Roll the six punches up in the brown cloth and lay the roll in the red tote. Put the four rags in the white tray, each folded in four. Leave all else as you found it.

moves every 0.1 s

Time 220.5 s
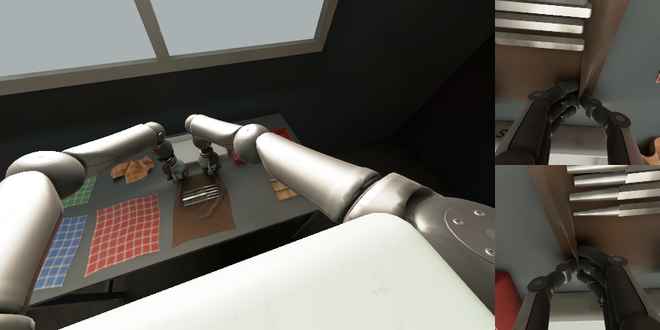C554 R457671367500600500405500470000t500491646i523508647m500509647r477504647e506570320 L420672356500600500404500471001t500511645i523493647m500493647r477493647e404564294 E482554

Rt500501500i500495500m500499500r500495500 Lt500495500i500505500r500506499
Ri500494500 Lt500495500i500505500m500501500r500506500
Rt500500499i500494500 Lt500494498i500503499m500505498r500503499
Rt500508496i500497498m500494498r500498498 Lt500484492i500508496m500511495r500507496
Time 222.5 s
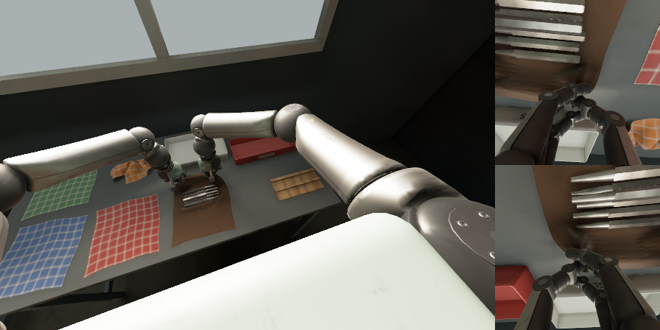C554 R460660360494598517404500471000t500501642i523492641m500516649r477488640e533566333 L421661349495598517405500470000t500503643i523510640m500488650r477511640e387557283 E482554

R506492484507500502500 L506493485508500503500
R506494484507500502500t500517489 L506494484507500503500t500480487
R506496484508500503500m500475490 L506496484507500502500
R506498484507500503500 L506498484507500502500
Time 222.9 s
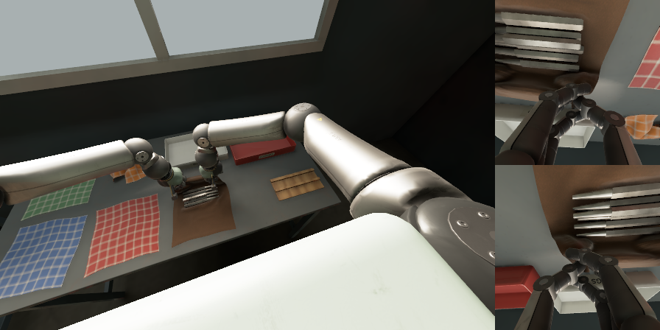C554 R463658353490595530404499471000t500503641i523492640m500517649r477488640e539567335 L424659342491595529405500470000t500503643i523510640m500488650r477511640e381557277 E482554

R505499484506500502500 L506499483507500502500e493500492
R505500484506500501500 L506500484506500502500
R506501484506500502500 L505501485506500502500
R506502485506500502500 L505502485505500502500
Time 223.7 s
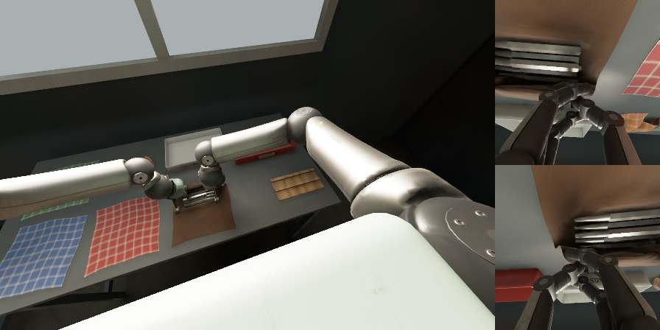C554 R465658345487591540404500470000t500503641i523492640m500517649r477488640e541570335 L426659334487591541405500470000t500500642i523510640m500487650r477511640e377559273 E482554

hold
hold
hold
hold
hold
hold
hold
hold
hold
hold
hold
R501499499
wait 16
R503500495501500501500 L502500495501500500500
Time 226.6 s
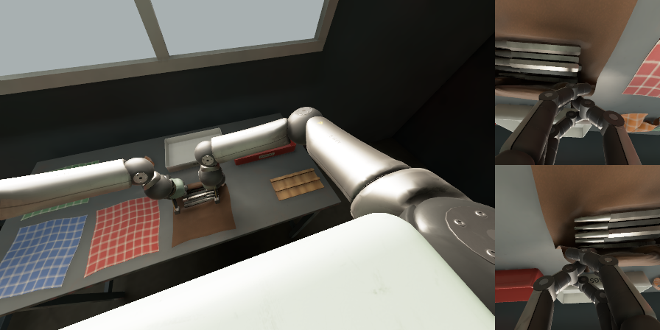C554 R465658345488591540404500470000t500503641i523492640m500517650r477488640e541570335 L426659334487591540405500470000t500500642i523510640m500487650r477511640e377559273 E482554

R504500491502500501500 L503501490502500501500
R505501488503500501500 L504501488503500501500
R505501488503500501500 L504500488
R504501489502500501500e497498500 L504501489502500501500
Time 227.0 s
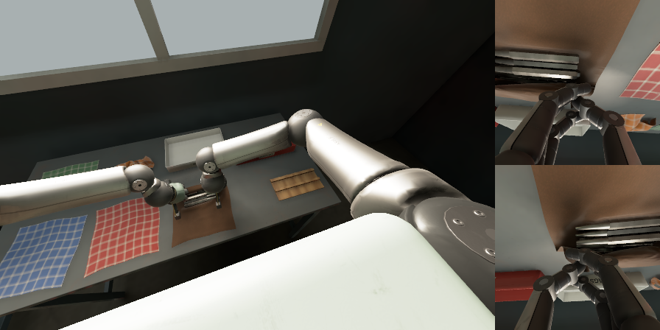C554 R467659341486589543405500470000t500503641i523492640m500517650r477488640e542571334 L427660330486589543405500470000t500500642i523510640m500487650r477511640e376560271 E482554

R504501490502500501500e495494501 L503502489502500501500
R504502489e494495500 L504503489502500500500
R504503489502500500500e494497500 L504503490502500500500
R504503489e493497499 L504503489502500501500
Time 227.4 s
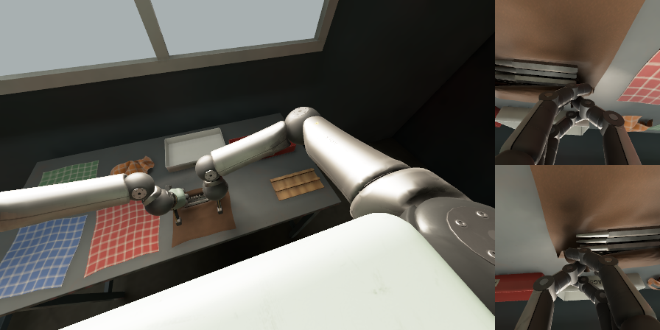C554 R468660336485588546405500470000t500503641i523492640m500517650r477488640e539569334 L428662325486588546405500470000t500500642i523510640m500487650r477511640e375562269 E482554

R504503490501500501500e494497499 L504503489
R504503490502500501500e493496500 L504504490501500501500
R504503491e493497499 L504504491502500501500
R503502494e495498499
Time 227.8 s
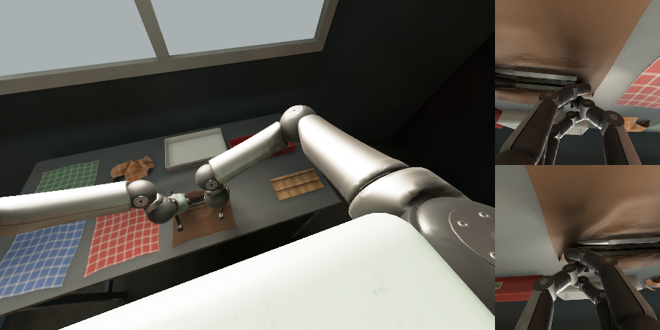C554 R469662333485587548405500470000t500503641i523492640m500517650r477488640e536568334 L430663322485586548405500470000t500500642i523510640m500487650r477511640e375564269 E482554

L501500497500500500500
L501499499
hold
hold
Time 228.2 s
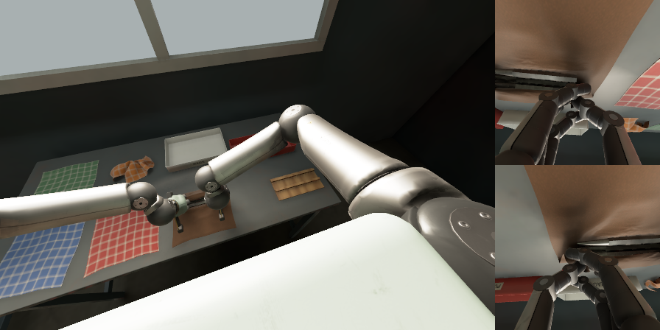C554 R469662332485587548405500470000t500503641i523492640m500517650r477488640e536567334 L430663321485587548405500470000t500500642i523510640m500487650r477511640e375564269 E482554

hold
hold
hold
hold
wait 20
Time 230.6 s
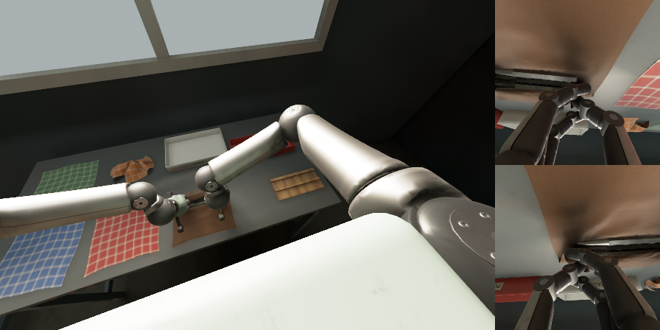C554 R469662332485587548405500470000t500503641i523492640m500517650r477488640e536567334 L430663321485586548405500470000t500500642i523510640m500487650r477511640e375564269 E482554

hold
hold
hold
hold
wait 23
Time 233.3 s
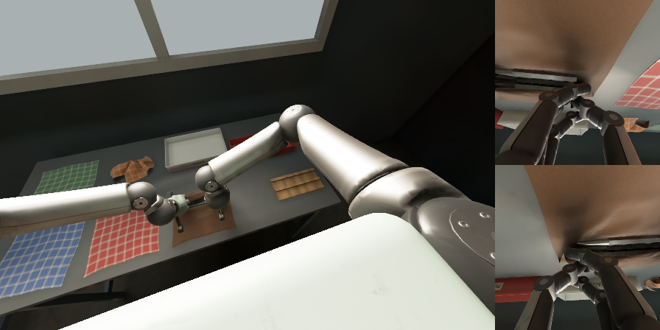C554 R469662332485587548405500470000t500503641i523492640m500517650r477488640e536567334 L430663321485586548405500470000t500500642i523510640m500487650r477511640e375564269 E482554

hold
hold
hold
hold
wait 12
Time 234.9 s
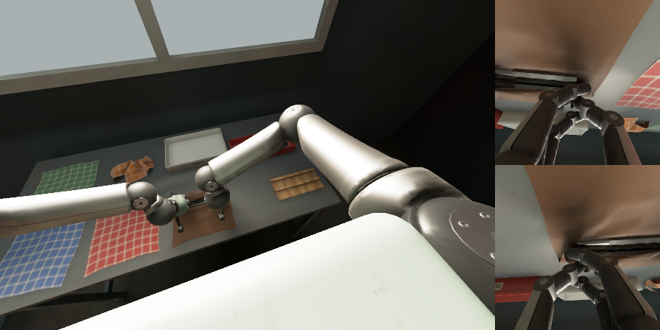C554 R469662332485587548405500470000t500503641i523492640m500517650r477488640e536567334 L430663321485586548405500470000t500500642i523510640m500487650r477511640e375564269 E482554

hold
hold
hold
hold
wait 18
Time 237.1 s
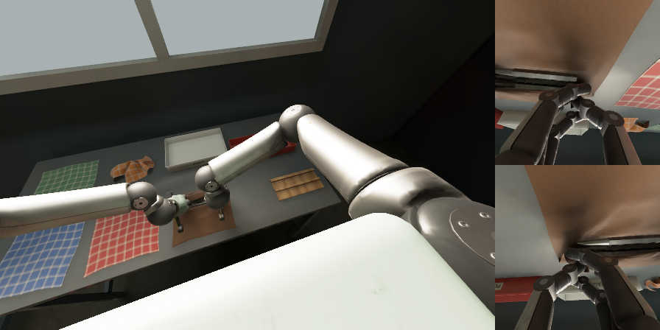C554 R469662332485587548405500470000t500503641i523492640m500517650r477488640e536567334 L430663321485586548405500470000t500500642i523510640m500487650r477511640e375564269 E482554

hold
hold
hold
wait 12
R502501497502500501500 L502500497502500500500
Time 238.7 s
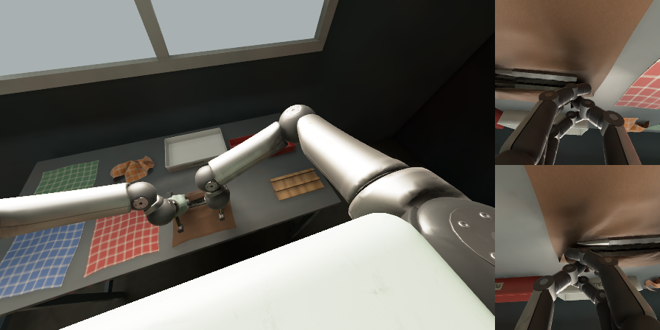C554 R469662332485586548405500470000t500503641i523492640m500517650r477488640e536567334 L430663321485586548405500470000t500500642i523510640m500487650r477511640e375564269 E482554

R503502495503500501500 L502502495503500501500
R503503493503500501500 L502503493503500501500i500501500
R503502494503500501500 L502503494503500501500
R504503494503500501500 L502503494503500501500
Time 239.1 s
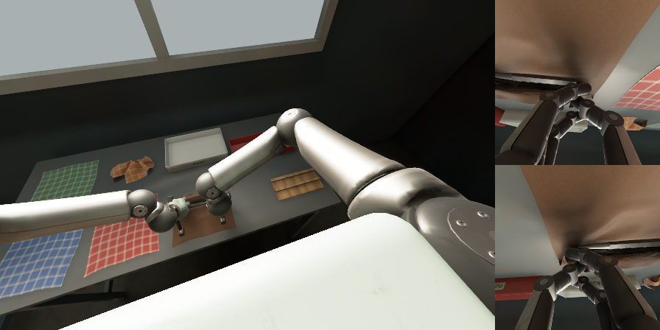C554 R470664330484584552405500470000t500503641i523492640m500517650r477488640e534569333 L430665319484584552405500470000t500500641i523511641m500487650r477511640e374566267 E482554

R504503494503500501500 L502503494503500501500m500526489
L501501496
hold
hold
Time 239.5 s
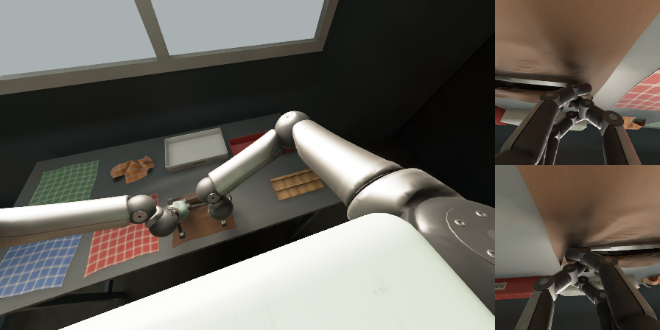C554 R471664329483583554405500470000t500503641i523492640m500517650r477488640e533571333 L430666318483583554405500470000t500499641i523511640m500487650r477511640e374566266 E482554

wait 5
Rt500515490m500475490
Rt500506495i500507503m500482493r500508503 Lt500493495i500492503m500518492r500492503
Rt500487502i500520506m500495496r500523506 Lt500511501i500477505m500503495r500477505
Rt500474504i500527506m500504497r500528506 Lt500524503i500472505m500492496r500471505
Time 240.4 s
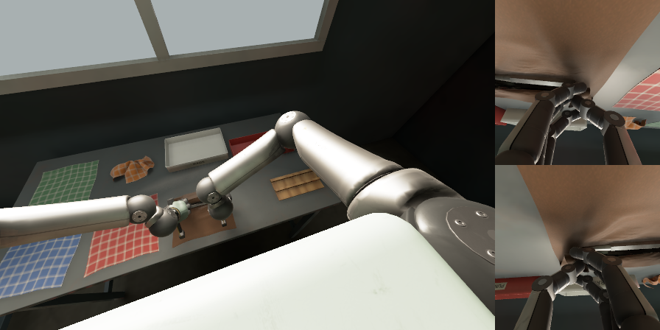C554 R471664329483583554405500470000t500499641i523503644m500516648r477500644e533571333 L430666318483583554405500470000t500502641i523499644m500486649r477499644e374566266 E482554

Rt500472504i500523503m500507497r500522503 Lt500526504m500490496r500478503
Rt500476503i500516501r500518502 Lt500523503i500483502m500489498r500483502
Rt500489501m500505500 Lt500511501m500494500
Rt500496500 Lt500504501r500494501
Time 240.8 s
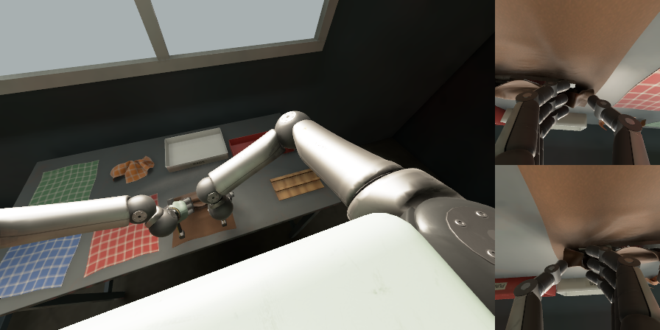C554 R471664329483583554405500470031t500475645i523522646m500523646r477521647e533571333 L430666318483583554405500470031t500526645i523479646m500477646r477479646e374566266 E482554

Rr500503500 Lm500500501
Rt500501500 Lt500499500
hold
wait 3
R504499493498500500500e497492501 L502499493498500500500
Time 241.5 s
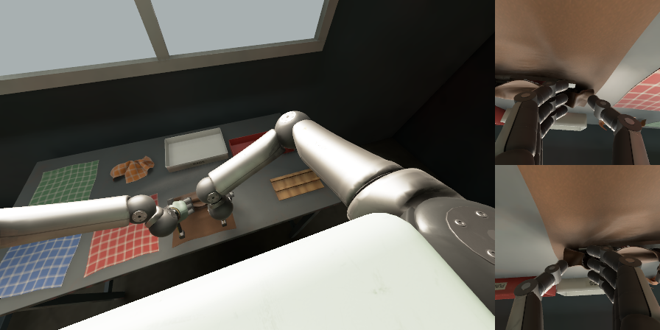C554 R471665329483583553405500470030t500475645i523523646m500523647r477523647e533571333 L430666318483583553405500470030t500525645i523477647m500477647r477478647e374566266 E482554

R508499488497500499500e492485502 L502499486496500499500
R509498485496500498500e491483503 L502498483495500499500
R508497485494500498500e494484502 L502497483495500499500
R508496485492500498500e501486504 L504496484493500498500
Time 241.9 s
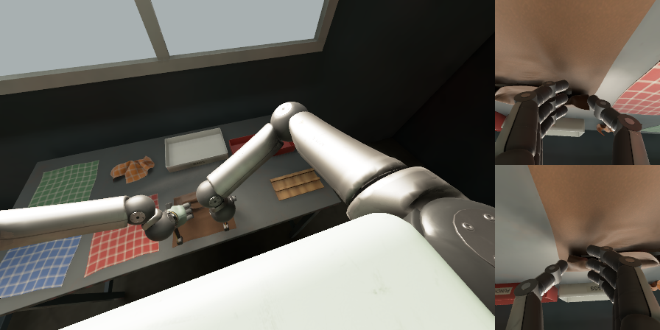C554 R474664323485587547405500470030t500475645i523523646m500523647r477523647e530565334 L431665311485587547405500470030t500525645i523477647m500477647r477478647e373567265 E482554

R508494486491500497500e502484504 L505494485491500497500
R506492486489500497500e502479504 L505492487489500496500
R505491487488500496500e505481505 L505491487488500496500
R505490486488500496500 L505491486488500496500
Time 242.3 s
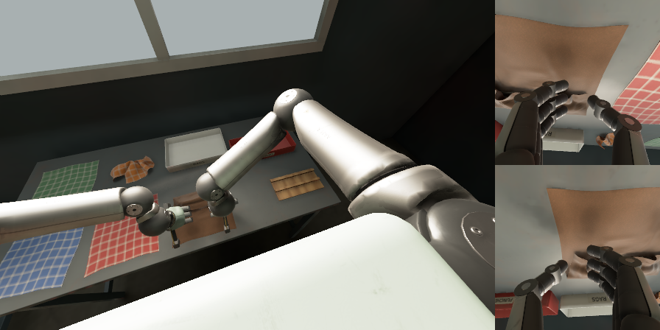C554 R476662318489593534405500470030t500475645i523523646m500523647r477523647e531557335 L432663305490593534404501470030t500525645i523477647m500477647r477478647e373564266 E482554

R505490487488500496500 L505491486488500497500
R505491488489500496500 L505491488489500497500
R505493490490500497500 L505492490490500497500
R503495493494500498500 L503494493
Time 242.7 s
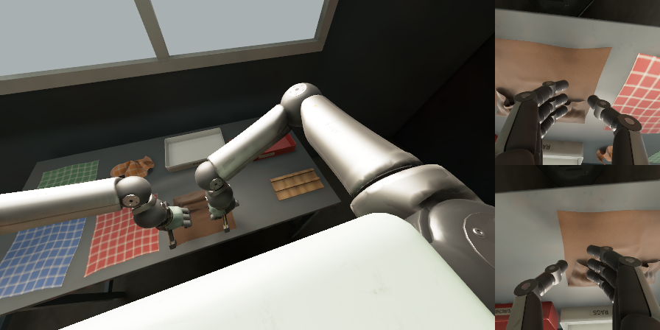C554 R478658312494598519405500470030t500475645i523523646m500523647r477523647e535555337 L434659300494598519404500470030t500525645i523477647m500477647r477478647e373560268 E482554

L502498497498500500500
hold
hold
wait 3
L502499500
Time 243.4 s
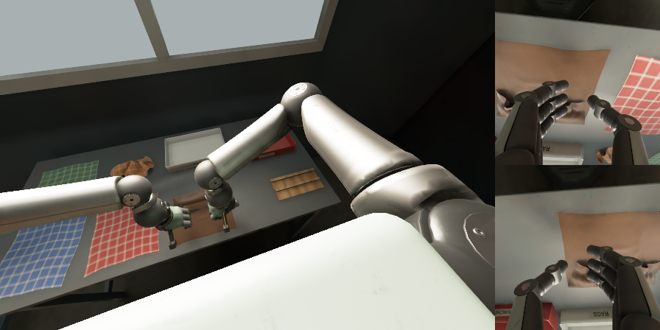C554 R478658312495598517405500470030t500475645i523523646m500523647r477523647e535554337 L434659299494598517404500470030t500525645i523477647m500477647r477478647e373560268 E482554

hold
hold
hold
R499499501499498500500t500496500i500503500m500503500r500504500 L500499498499500500500
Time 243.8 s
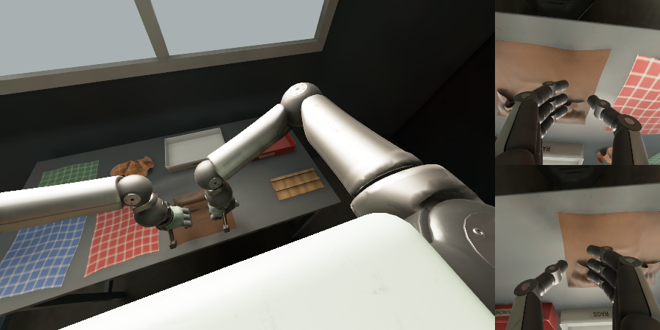C554 R478658312495598517405500470030t500475645i523523646m500523647r477523647e535554337 L434659299494598517404500470030t500525645i523477647m500477647r477478647e374560268 E482554

R497499502499494499500t500493500i500507500m500507500r500507500 L500499497
R494498504499490499500t500490500i500510500m500510500r500510500 L500499496499500499500
R492498505499487498500t500488500i500511500m500511500r500511500 L500499495498500499500
R491498506499486498500t500488500i500512500m500512500r500512500 L500499495
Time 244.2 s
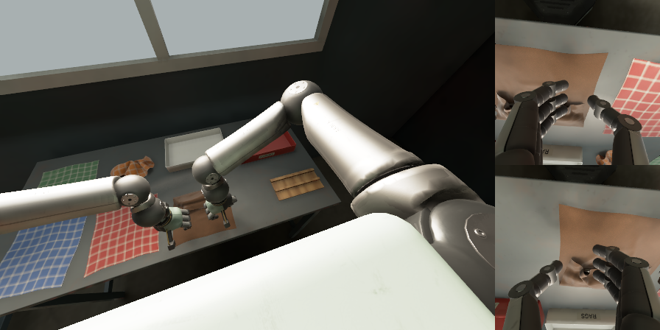C554 R475657314495599514409501458047t500467645i523532647m500532647r477532647e535553337 L434659298495599515405500470030t500525645i523477647m500477647r477478647e373560267 E482554

R491498507499485498500t500487500i500512500m500512500r500512500 L500499495498500500500e500497501
R492497507499485498500t500487500i500512500m500512500r500512500 L500499494498500499500e499495499
R492497507499485498500t500487500i500512500m500512500r500512500 L501499494498500499500e499497499
R492497506499485498500t500487500i500512500m500512500r500512500 L501499494498500499500e499500498
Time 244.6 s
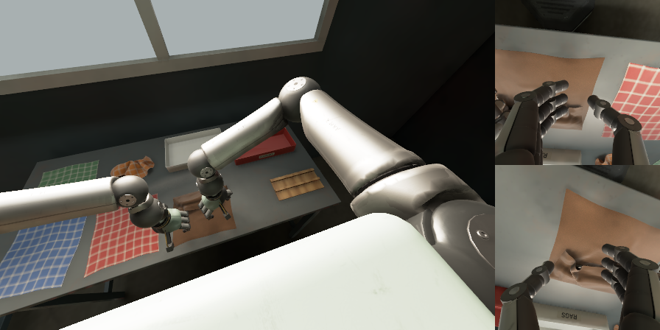C554 R471656317495599511423503436078t500452645i523547647m500548647r477547647e533551336 L433659295497599512404500470030t500525645i523477647m500477647r477478647e372558267 E482554

R491497506498485498500t500487500i500512500m500512500r500512500 L500499494497500499500
R491498506498485498500t500489500i500510500m500510500r500510500 L500498494
R491498507499485498500 L500499494498500500500
R491497507499485498500 L500499494498500500500
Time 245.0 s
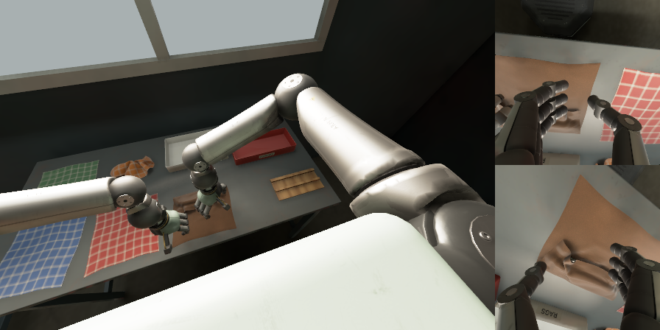C554 R467656320496600508440504420100t500441646i523558647m500558647r477558647e531549336 L433659293497600508405500470030t500525645i523477647m500477647r477478647e372558266 E482554

R491497506499485498500 L500499495498500499500
R491498506499485498500e487492496 L500499495498500499500
R490499506499485498500e487494496 L501499494498500499500
R490500506499485498500e488498495 L501500494498500500500
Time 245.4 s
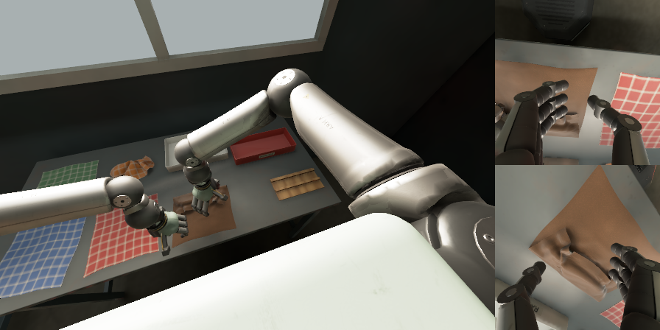C554 R462655323498600505459504409101t500440646i523559647m500559647r477559647e526545334 L433658291499600505404501470030t500525645i523477647m500477647r477478647e371557265 E482554

R490503505499485499500e488501496 L502502495498500500500
R490505505499484500500e488500496 L503503496
R491507504499484500500 L503505495499500500500
R489505504499485499500 L503503495499500500500
